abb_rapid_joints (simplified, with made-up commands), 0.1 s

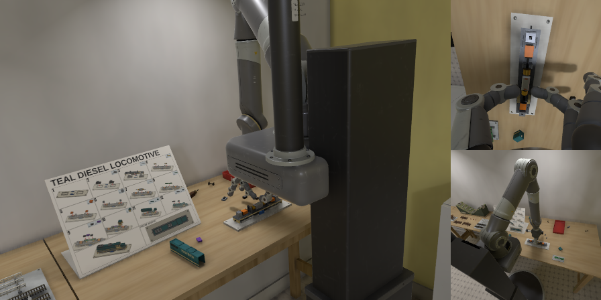R joints 17 46 1 132 -17 3 -8, 399 -98 58, -1 0 -100, 99 13 -1, 19, tips 0 -23 158, 30 114 165, 0 20 160, -30 116 165. Torso joints 962. Base. Camera -531 580 596, 82 -50 -29, -54 -84 -9
MoveAbsJ [17.0,46.2,0.9,132.2,-17.2,2.9,-8.1], v10, fine, tool0;
g_MoveTo 19.2;
Set_thumb [0.0,-22.8,157.8];
Set_index [30.3,113.8,165.4];
Set_middle [0.0,19.7,159.7];
Set_ring [-30.3,115.6,164.7];
Set_torso [961.9];
Set_base [0.0,0.0,0.0];

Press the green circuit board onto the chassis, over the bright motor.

MoveAbsJ [20.9,45.2,2.4,132.5,-23.8,4.1,-15.3], v200, fine, tool0;
g_MoveTo 20.4;
Set_thumb [0.0,-22.5,158.1];
Set_index [30.3,122.8,158.4];
Set_middle [0.0,20.0,159.6];
Set_ring [-30.3,123.0,158.1];
